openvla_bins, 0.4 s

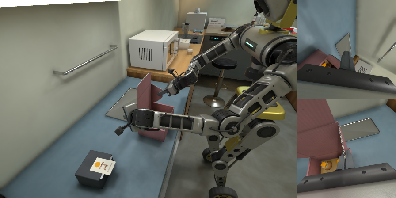R 69 -34 870, -70 35 62, 38 -54 75, 2. L -106 83 680, -45 8 89, -33 -94 -9, 0. Base. Camera 651, -2 -81 -58

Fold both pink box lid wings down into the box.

128 128 128 128 128 128 1 139 132 126 127 93 102 1 128 128 128
